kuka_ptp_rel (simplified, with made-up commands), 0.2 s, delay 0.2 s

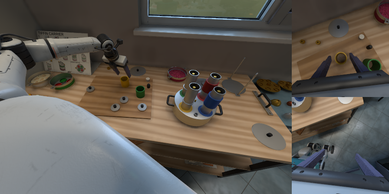R joints 18 108 8 132 -59 98 -138, 270 -349 305, 0 0 -100, 0 -100 0, 128. L joints 81 76 -91 88 -103 61 31, 530 521 107, 36 10 -93, 26 -97 0, 76. Torso joints 371. Base. Head 36 49. Camera 133 46 557, 53 39 -75, 59 -81 0

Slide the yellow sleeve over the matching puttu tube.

L: PTP_REL {A1 -0.06, A2 0.03, A3 -0.03, A4 -0.02, A5 0.01, A6 -0.10, A7 -0.03}
